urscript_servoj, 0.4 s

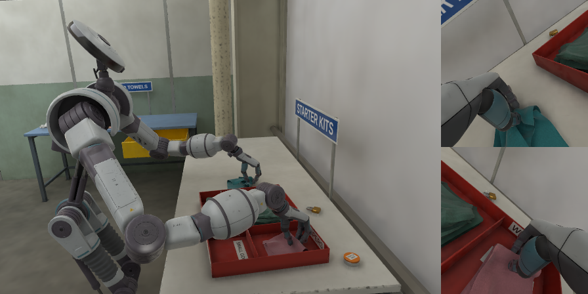R joints 51 43 -34 90 42 -60 15, 789 -333 830, 1 0 -100, 98 18 0, 13, tips 21 41 153, 30 74 154, 6 75 155. L joints 46 39 -30 97 34 -66 22, 756 277 827, 0 -1 -100, -99 14 0, 13, tips 21 -41 153, 30 -74 154, 6 -75 155. Torso joints 509. Base. Camera 400 -1340 1539, 11 95 -29, 99 -13 -4
servoj([0.8814, 0.7554, -0.5859, 1.5651, 0.7318, -1.0505, 0.2629]) # right
rq_move(228) # right
set_thumb([0.021, 0.041, 0.153]) # right
set_index([0.030, 0.074, 0.154]) # right
set_middle([0.006, 0.075, 0.155]) # right
servoj([0.7947, 0.6888, -0.5318, 1.6973, 0.5911, -1.1462, 0.3831]) # left
rq_move(228) # left
set_thumb([0.021, -0.041, 0.153]) # left
set_index([0.030, -0.074, 0.154]) # left
set_middle([0.006, -0.075, 0.155]) # left
set_torso([0.509])
set_base([0.000, 0.000, 0.0000])

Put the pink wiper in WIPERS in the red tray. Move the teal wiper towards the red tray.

servoj([0.8895, 0.7481, -0.5883, 1.5534, 0.7315, -1.0506, 0.2581]) # right
rq_move(219) # right
set_thumb([0.021, 0.040, 0.153]) # right
set_index([0.030, 0.076, 0.154]) # right
set_middle([0.006, 0.077, 0.155]) # right
servoj([0.8004, 0.6849, -0.5331, 1.6883, 0.5921, -1.1451, 0.3788]) # left
rq_move(220) # left
set_thumb([0.021, -0.039, 0.153]) # left
set_index([0.030, -0.076, 0.155]) # left
set_middle([0.006, -0.076, 0.155]) # left
set_base([0.000, 0.000, -0.0003])
